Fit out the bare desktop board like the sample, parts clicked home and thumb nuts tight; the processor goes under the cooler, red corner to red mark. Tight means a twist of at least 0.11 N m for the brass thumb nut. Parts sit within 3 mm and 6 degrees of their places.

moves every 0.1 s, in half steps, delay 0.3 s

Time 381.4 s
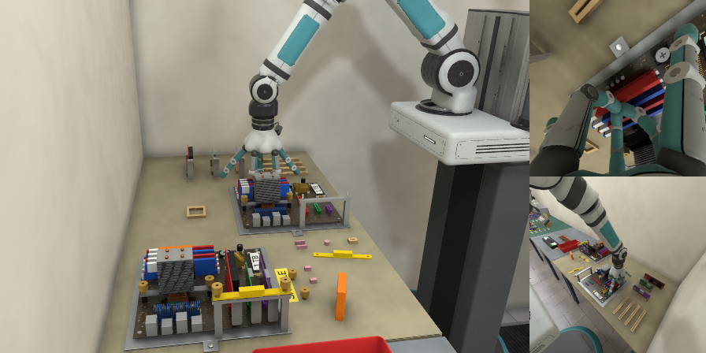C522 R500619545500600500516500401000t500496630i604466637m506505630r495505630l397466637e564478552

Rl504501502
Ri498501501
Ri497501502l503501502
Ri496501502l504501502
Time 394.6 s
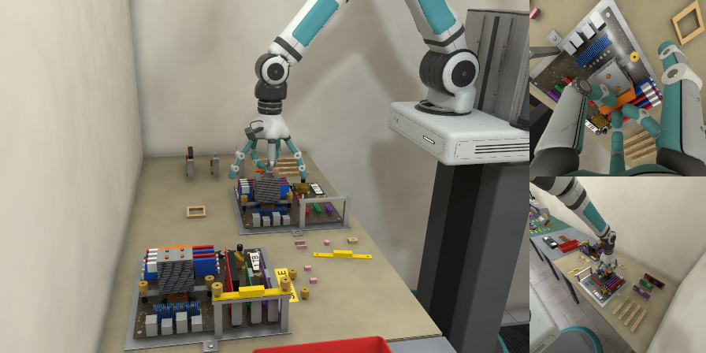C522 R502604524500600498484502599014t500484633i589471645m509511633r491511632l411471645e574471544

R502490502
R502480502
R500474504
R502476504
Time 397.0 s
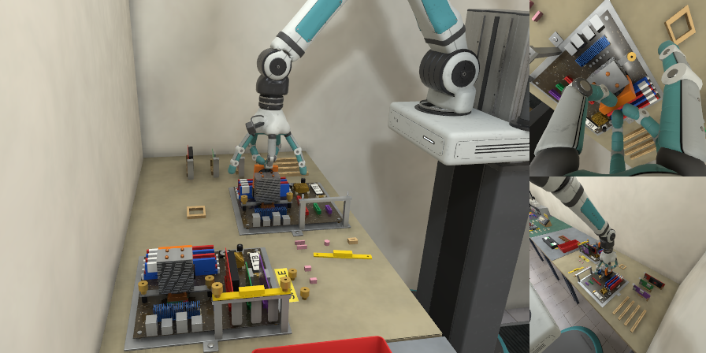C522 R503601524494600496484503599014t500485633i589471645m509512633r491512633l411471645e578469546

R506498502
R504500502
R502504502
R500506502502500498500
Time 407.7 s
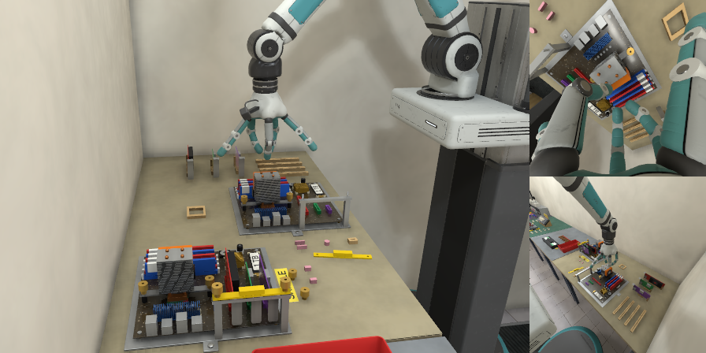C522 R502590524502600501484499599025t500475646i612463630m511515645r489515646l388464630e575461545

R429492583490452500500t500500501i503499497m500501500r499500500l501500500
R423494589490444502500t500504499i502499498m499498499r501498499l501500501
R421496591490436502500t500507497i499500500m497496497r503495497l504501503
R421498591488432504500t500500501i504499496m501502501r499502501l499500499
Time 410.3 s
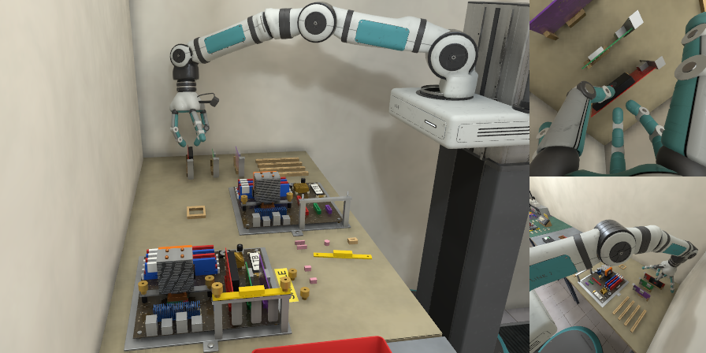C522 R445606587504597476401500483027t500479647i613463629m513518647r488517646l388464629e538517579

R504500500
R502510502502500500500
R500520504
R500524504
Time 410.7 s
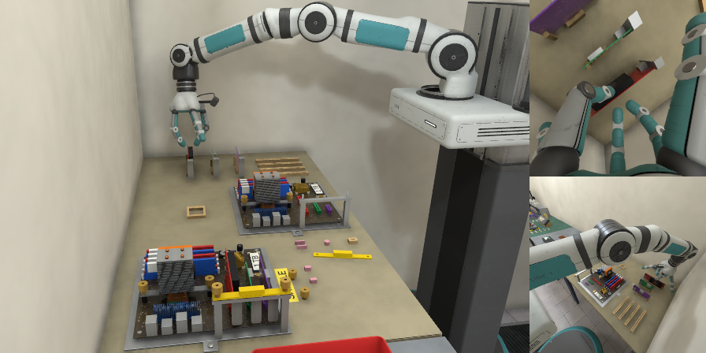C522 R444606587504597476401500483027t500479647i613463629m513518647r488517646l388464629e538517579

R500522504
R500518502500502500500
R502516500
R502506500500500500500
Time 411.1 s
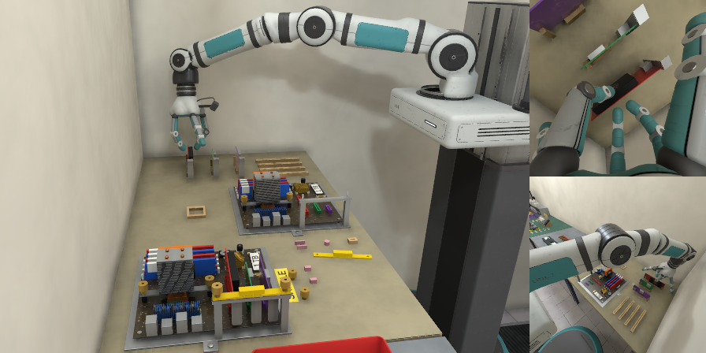C522 R444611588504597476402500483027t500479647i613463629m513518647r488517646l388464629e537522579

Rt500502500m499498500r501499500
Rt500505500m497496500r502496500
Rt500505500m497496500r503496500
Rt500506500m497495500r503496500
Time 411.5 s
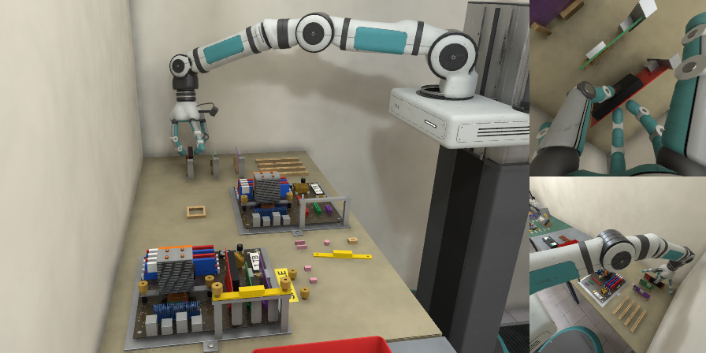C522 R444613588504597476401500483026t500479647i613463629m513517647r488517646l388464629e536524579

Rt500501500m496495500r503496500
Rm496495499r503496500
Rt500509496i499500501m496494496r503495497
Rt500525484i496501504m489485487r510485488l504501503
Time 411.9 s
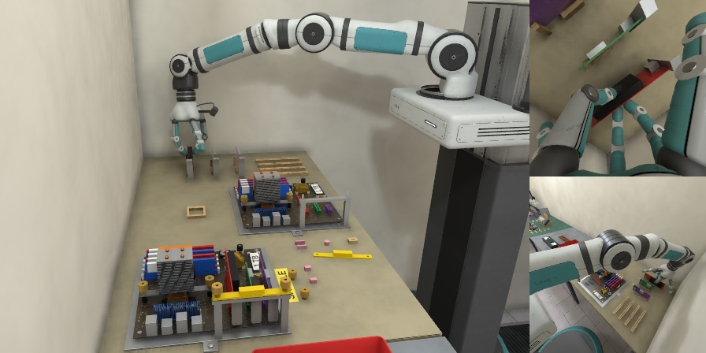C522 R444613588504597476401500483016t500484647i613463629m510513647r491513647l388464629e536524579

Rt500536472i494502505m483476478r516477478l506502505
Rt500537468i494502505m482472474r518473474l506502505
Ri494502505r517474475l506502505
Ri494502505m484472475l506502505
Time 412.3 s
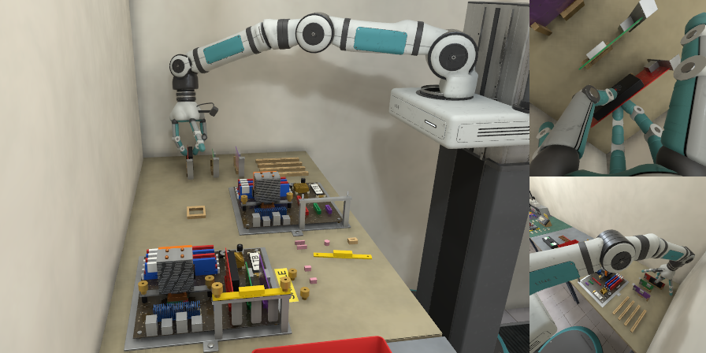C522 R444614588505597476401500483011t500485646i611464631m507511646r493511646l390464631e536524579

Rt500535470i494502505r516473476l506502504
Ri494502504l506502504
Ri495502503l507502504
Rl507502504
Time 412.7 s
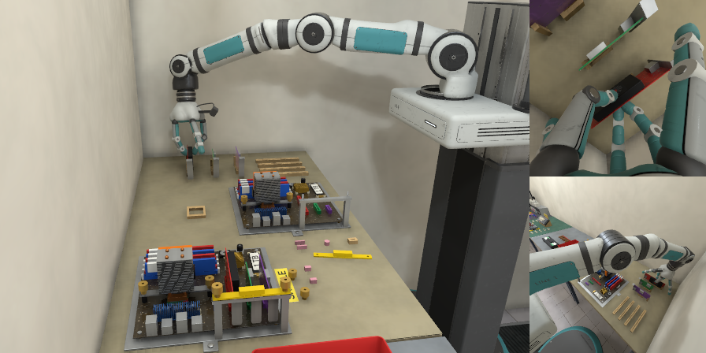C522 R444614588505597476401501483010t500486646i603466637m506511646r494511645l397467637e536524579

Ri495502503m485472475l507502504
R502494498
R502478500i495501503r515473476l505502503
R504456500
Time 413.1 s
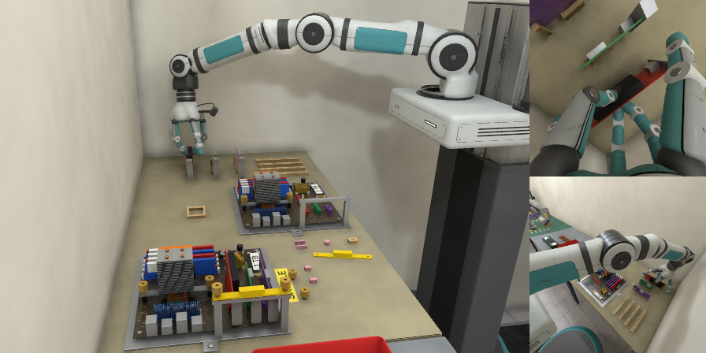C522 R444613588505597476401501483010t500486646i597469641m506511646r494511645l405469642e536524579

R510428496
R520410487
R535408473
R551418460m486471475r515472476
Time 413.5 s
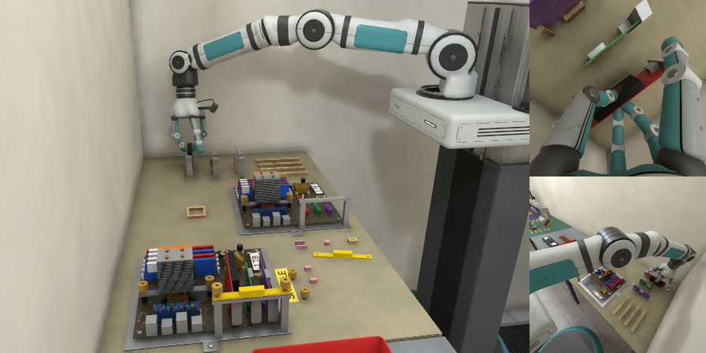C522 R444607588504597476401500483010t500486646i592470644m506511646r494511645l410471645e538516579

R566438447
R576456439
R584470435
R591480428
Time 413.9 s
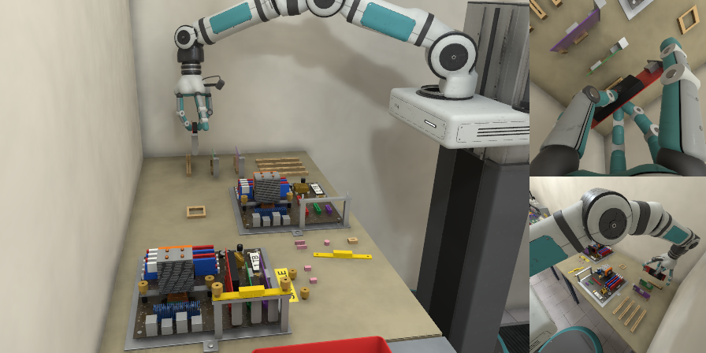C522 R452589581504597477401500483010t500486646i592470644m506511646r494511645l411471645e546492574

R597490424m487471475r514472476
R599496422
R597498424
R597498424
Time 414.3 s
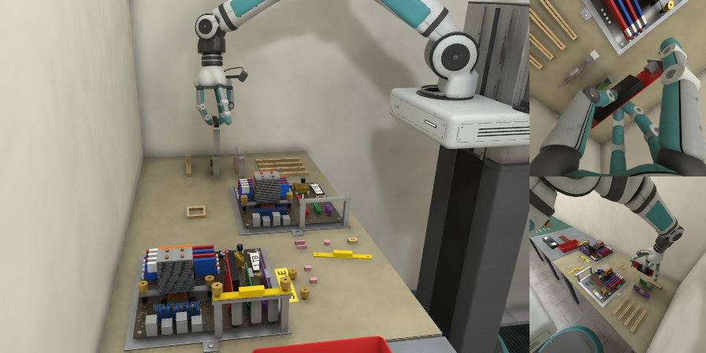C522 R471584566504597477401500483010t500486646i592470644m506511646r494511645l411471645e560472566

R597498424
R597498426
R597504426
R595510426m488470476r513471476
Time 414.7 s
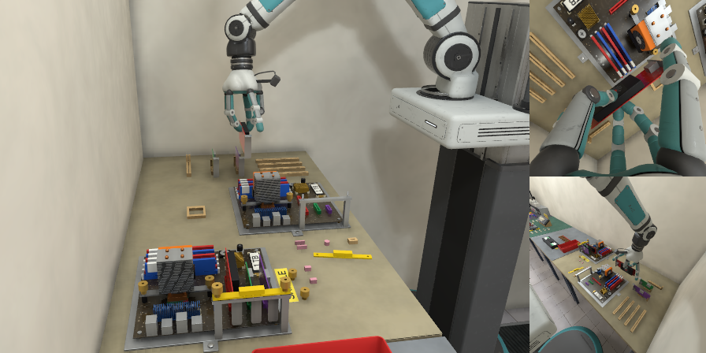C522 R493584548504597477401500483010t500486646i592470644m506511646r494511645l411471645e574460559

R591524430
R584540435
R568558447
R549572466
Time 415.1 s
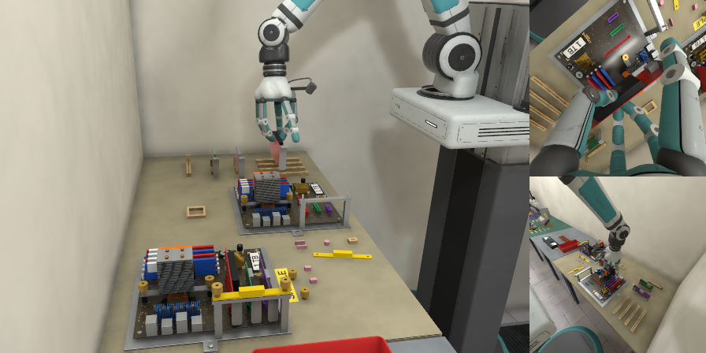C522 R514586531504597477401500483010t500486646i592470644m507511646r493511645l411471645e585454553

R527572483
R512558494
R504534500
R502512504m489470476r512471476
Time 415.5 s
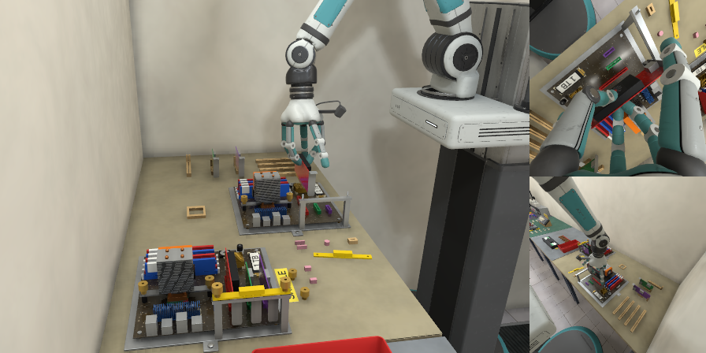C522 R527600521504597477401500483010t500486646i592470644m507511646r494511645l411471645e580457548

hold
R502496502500502500500
hold
hold
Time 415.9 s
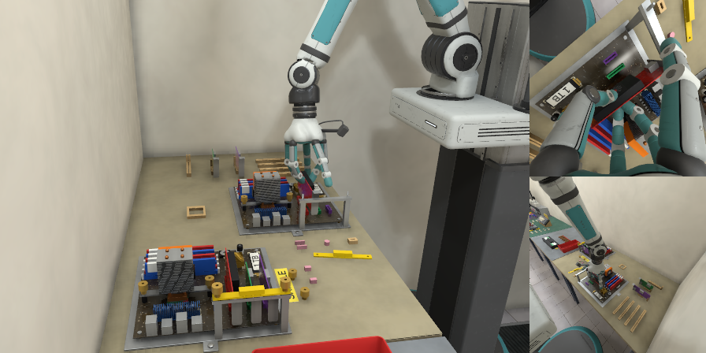C522 R528607520504597477401500483010t500486646i592470644m507511646r493510645l411471645e577459547

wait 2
R500498504m490470476r511471476
hold
R500498504
hold
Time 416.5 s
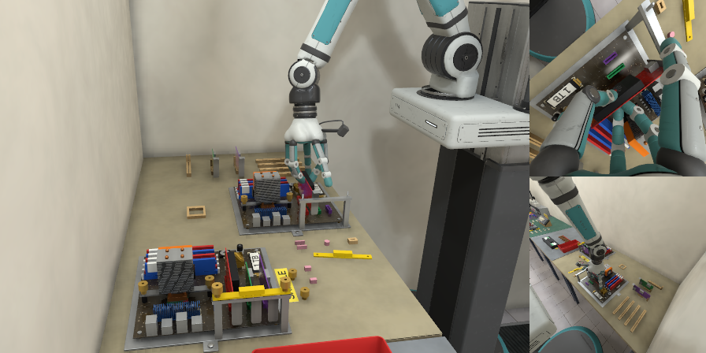C522 R528607520504597477401500484010t500486646i592470644m507510646r493510645l411471645e577459547

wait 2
R500502498498500500500t500536469m490470477r510471477
R498506494498500498500
R500508496
R502508500
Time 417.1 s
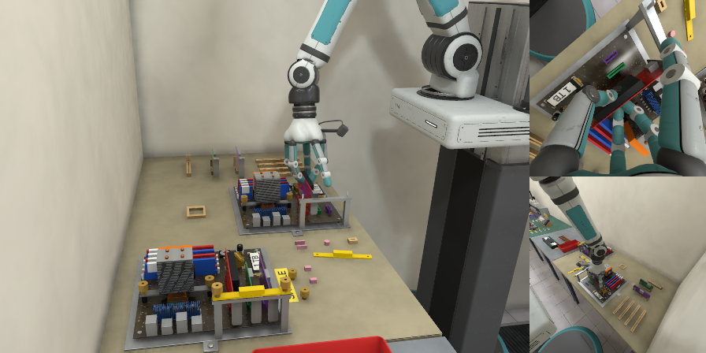C522 R528607521504597477401500484010t500486646i592470644m507510646r493510645l411471645e576459547

R502508502
R502508502
R502512502
R500516502m491470477r509471477
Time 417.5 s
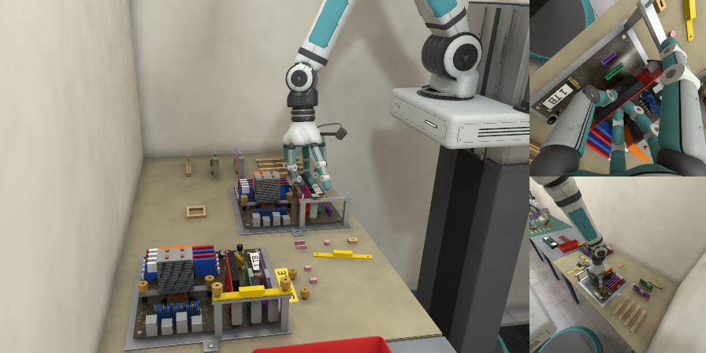C522 R527609520505597476401501484010t500486646i592470644m507510646r493510645l411471645e574461546

R500522502
R500526502m481474474r517475476
hold
R500516500
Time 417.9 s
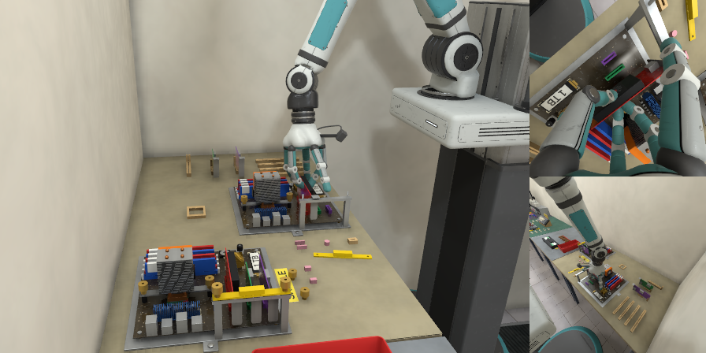C522 R527611520505597476401501484010t500486646i592470644m507510645r494510645l411471645e573462546

R500516500
hold
R500514500
R500506500
R500498502t500529479m486479483r513480484
R500494502t500511494m495492495r505493495
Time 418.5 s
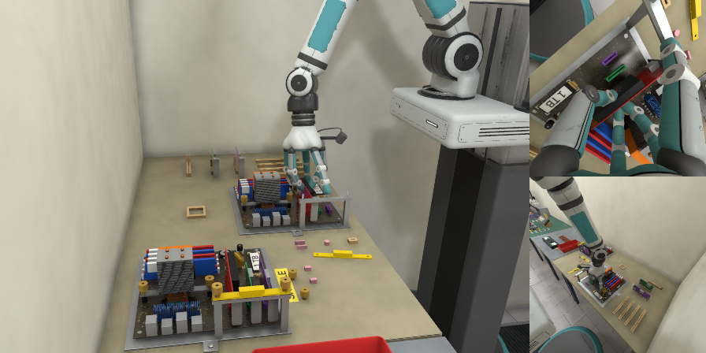C522 R527612520505597476401501484009t500486646i592470644m506510645r495510644l411471645e572462546

R500492502t500499500m500499500r500500499
Rm500500499r500500499
Rt500500499m500500499
Rt500500499m500500499r500500499
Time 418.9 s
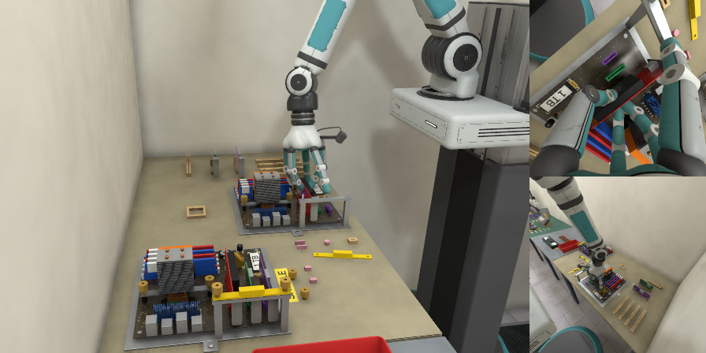C522 R527611520505597476401501484013t500484647i592470644m507512646r493512645l411471645e573462546

Rm501500499
hold
R502498502t500501499
hold
hold
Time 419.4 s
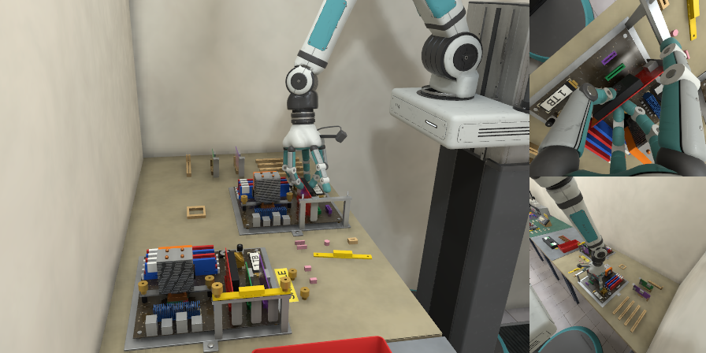C522 R527611520505597476401501484016t500482646i592470644m508513645r493513645l411471645e573461546

R502498502
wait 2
R502480502t500501499
R500460504t500499500i521494485m502501501r497502502l476492484
R491444514t500500501i517495488m502502501l482494489
R477440527t500499501i513496490l487495491
R456444546i507498494m501501501l492497493
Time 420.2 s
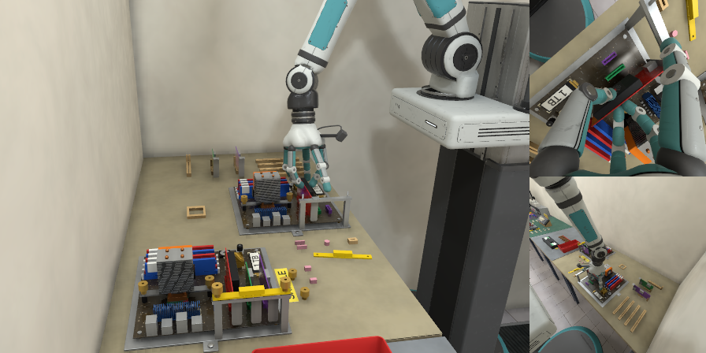C522 R527608520505597476401501484015t500483645i593469644m509513645r493513645l410471645e577459547

R438456564
R427470577l496499496
R421480583
R421490585
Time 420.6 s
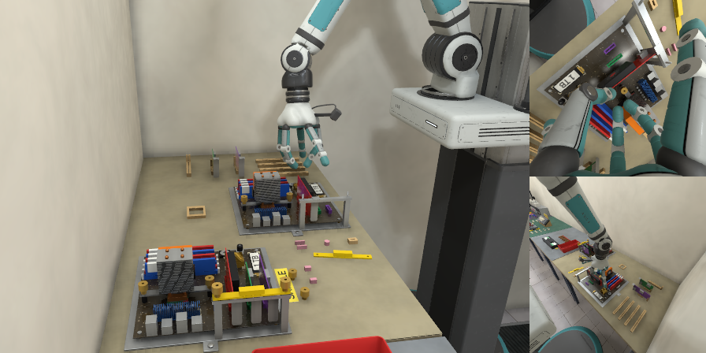C522 R520596527505597476401501484020t500482646i611464631m510515646r490515646l390464631e580457553

R421496585
R419498585
R419498585
R421500585502500504500
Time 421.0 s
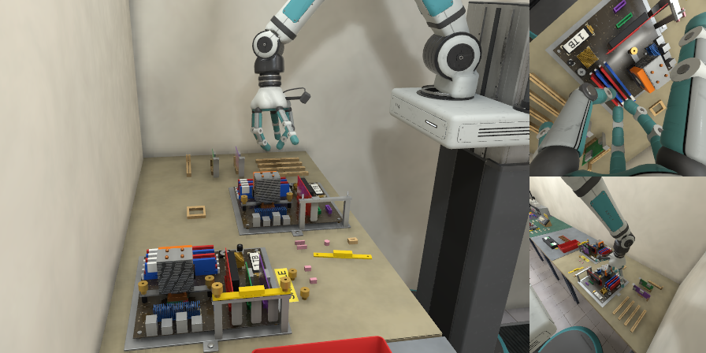C522 R502592545506597476401502484020t500482646i613464629m511515647r490515646l388463629e571462560

R421500585
R421500585500502502500
R421502583
R425506579
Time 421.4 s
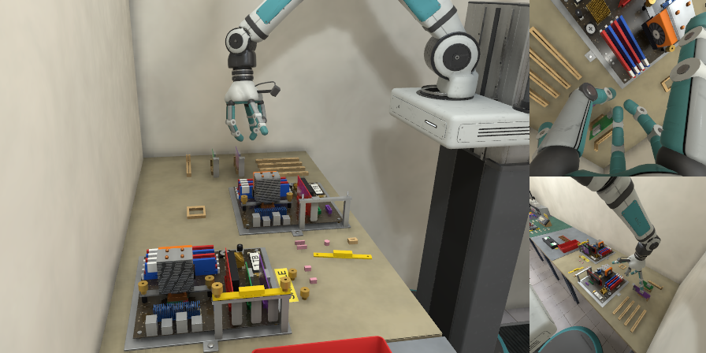C522 R484592564505597476401501484020t500482646i613464629m511515647r490515646l387463629e560472568

R433508571
R448512552
R467514533
R487508517
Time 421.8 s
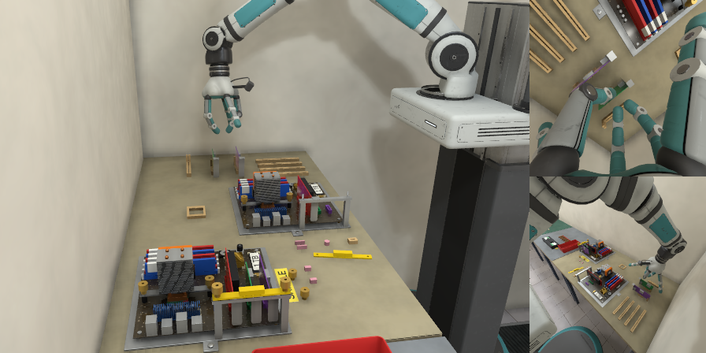C522 R467593582505597475401501485020t500482646i613464629m511515647r490515646l387463629e550486576

R498502504
hold
hold
hold
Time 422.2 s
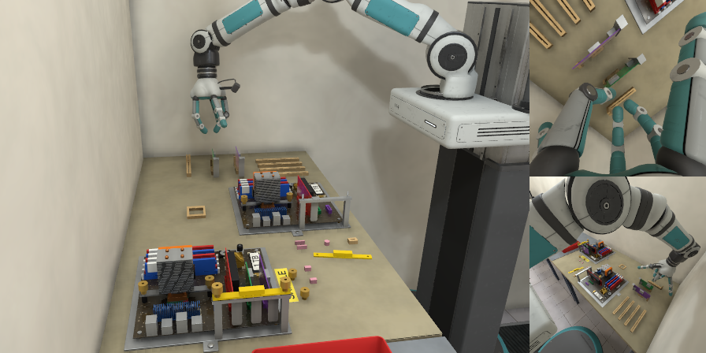C522 R460596589504597476401500485020t500482646i613464629m511515647r490515646l387463629e547492579

hold
hold
R502498498
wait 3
R504502500
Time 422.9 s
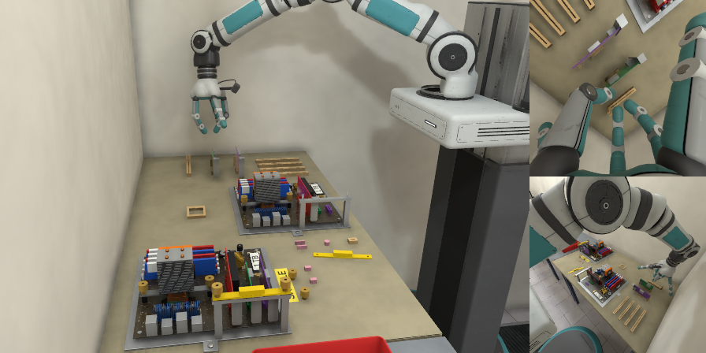C522 R460596589504597476401500485020t500482646i613464629m511515647r490515646l387463629e547492579

R504516500e500518500
R502532500e500536500
R502540500e498544500
R502534500e500540500
R502524500e500530498
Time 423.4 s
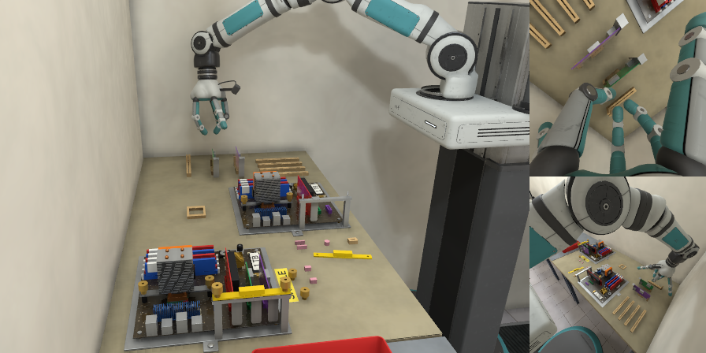C522 R460599589504597476401500485020t500482646i613464629m511515647r490515646l387463629e547496579

Re500516500
hold
hold
hold
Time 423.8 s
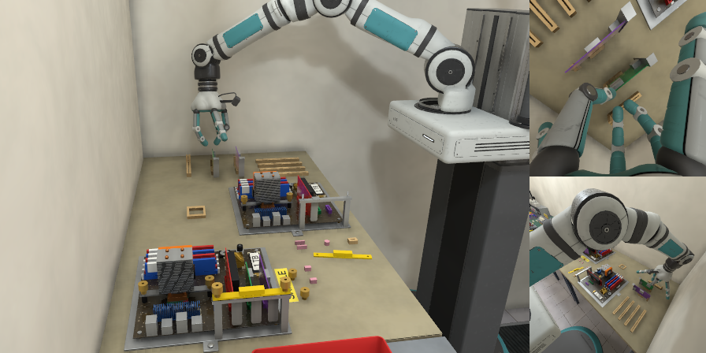C522 R460606589504597476401500485020t500482646i613464629m511515647r490515646l387463629e547502579

hold
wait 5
R508502494
R512508488
R512512488502498502500
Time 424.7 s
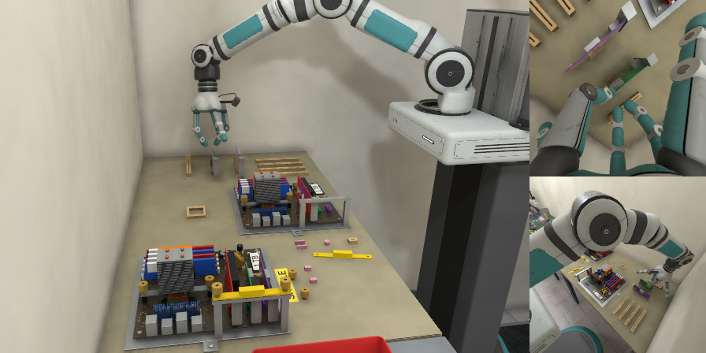C522 R460606589504597476401500485020t500482646i613464629m511515647r490515646l387463629e547502579

R510516490
R508516492
R506518496
R504516498
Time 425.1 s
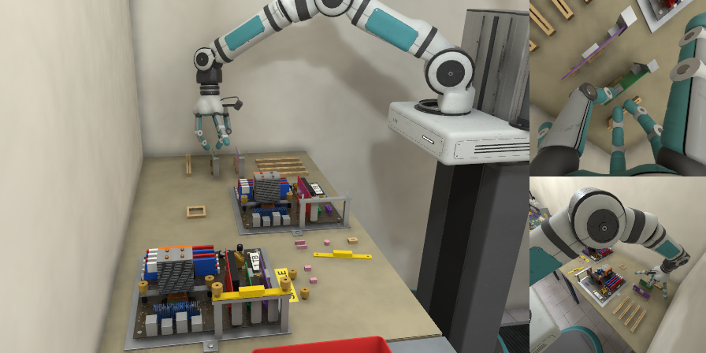C522 R462609586503597477401500484020t500482646i613464629m511515647r490515646l387463629e547501578

R502512500
R502506500
Rt500501500m499499500r500499500
Rt500504500m497496500r502496500
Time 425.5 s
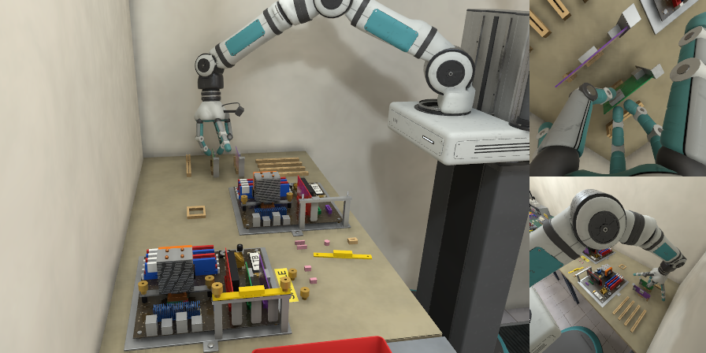C522 R463613586504597477401500484020t500482646i613464629m511515647r490515646l387463629e547502578

Rm497496500
Rt500504500m497496500r503496500
Rt500504500m497495500r503496500
Rt500504500m497495500r503496500
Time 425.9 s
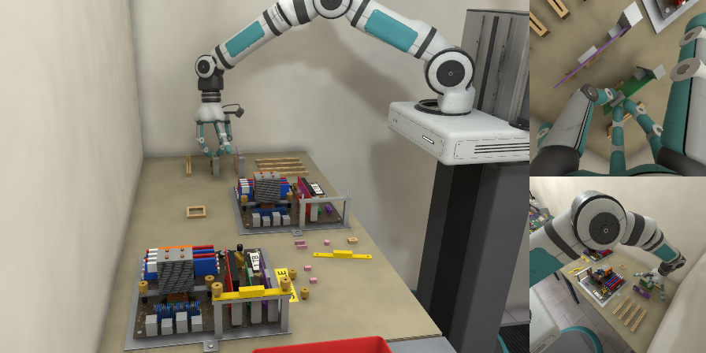C522 R463613586503597477401500484014t500485646i613464629m509512647r491512647l387463629e547502578

Rt500499500m497497499r504495499
Rt500507496m495494495r505494496l501500501
Rt500522484i497501502m487483485r512484486l504501503
Rt500534472i494502505m481475474r518476475l506502505
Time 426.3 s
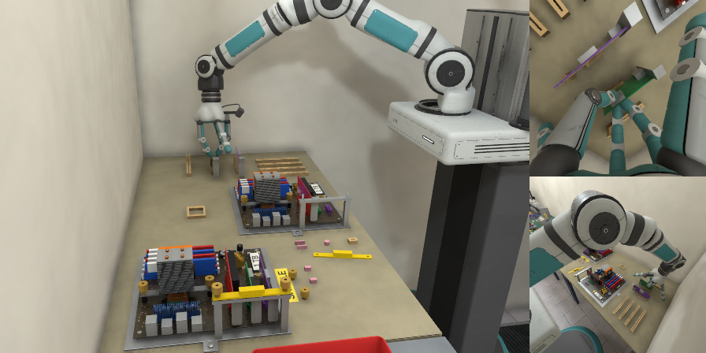C522 R463613586503597477401500484008t500487647i613464629m507509648r493509648l387463629e547502578

Rt500535469i494502505m480473472r520474473l506502505
Ri494502505l506502505
Ri494502505l506502505
Ri494502504r519474474l506502504
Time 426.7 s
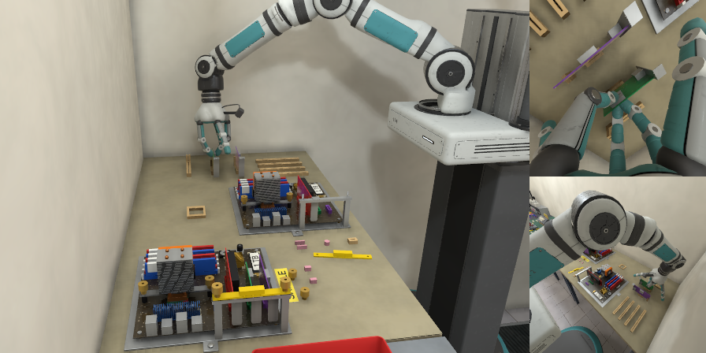C522 R463613586503597477401500484003t500489645i608465633m506507646r495507646l393465633e547502578

Ri494502504l506502504
Ri493502504l506502504
Ri493502504l507502504
R502494500i493502504l507502504
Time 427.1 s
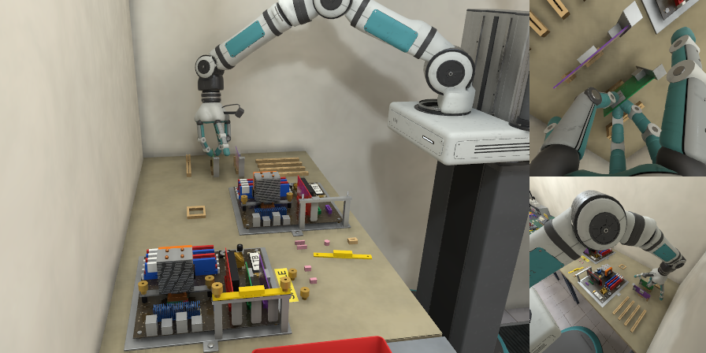C522 R463613586503597477401500484003t500490645i600468639m506507646r495507646l400467639e547502578

R502478500i493502504l507502504
R504456498
R510436492
R521424483
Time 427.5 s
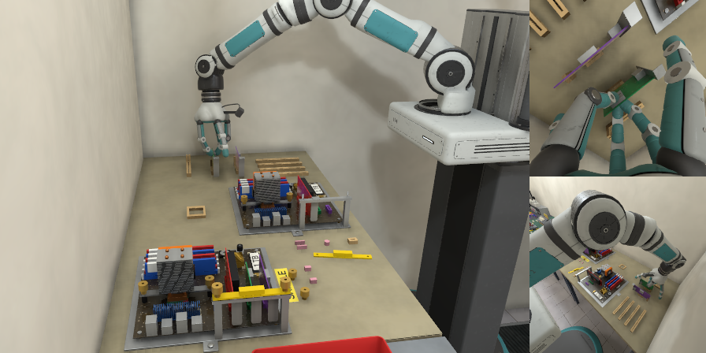C522 R463612586503597477401500484003t500490645i592470644m506507646r495507646l408470643e547501577

R545432468
R566450453
R586470441
R599486432
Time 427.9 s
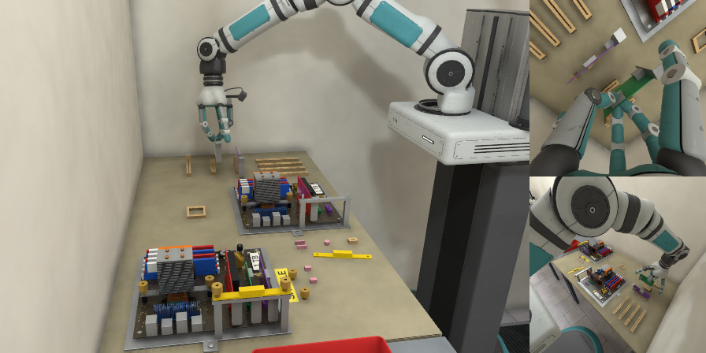C522 R468597582503597477401499484003t500490645i590471645m506507646r495507646l410470645e554490574

R605494428
R605498428
R603498426t500533471m482473473r519474473l501501500
R599498422
